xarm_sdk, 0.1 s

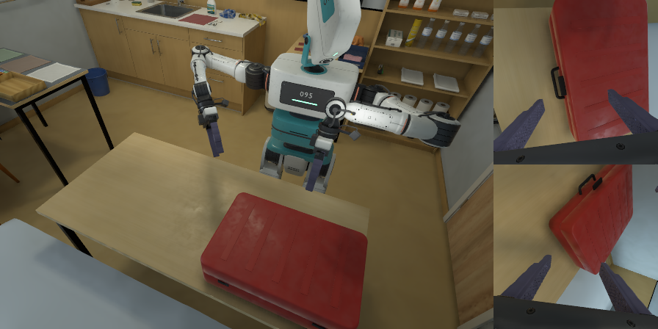R 387 -268 268, 54 51 -67, 49 46 74, 90. L 407 114 287, 34 -2 -94, 94 -4 34, 118. Base. Camera 1106 120 968, -68 -25 -69, -37 93 3
right.set_servo_cartesian([387.4, -267.6, 268.4, 132.0, 0.1, 133.1])
right.set_gripper_position(596)
left.set_servo_cartesian([406.8, 113.9, 287.1, 160.2, 0.3, 87.7])
left.set_gripper_position(782)
base.move(0.0, 0.0, 0.0)

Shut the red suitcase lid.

right.set_servo_cartesian([387.1, -267.8, 268.1, 132.0, 0.1, 133.1])
left.set_servo_cartesian([407.2, 114.1, 291.0, 160.9, 0.4, 87.8])
left.set_gripper_position(802)
